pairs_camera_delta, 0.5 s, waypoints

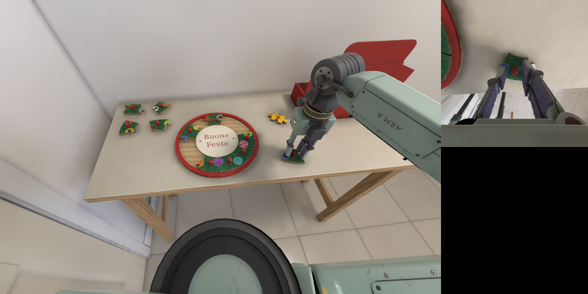R 229 9 547, 0 62 78, 100 -3 2, 30. Camera 470, 0 -62 -78

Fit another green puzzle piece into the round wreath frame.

position x=+0 y=+5 z=+6 rotation rx=+0.1 ry=+0.0 rz=+0.0 grip=-21
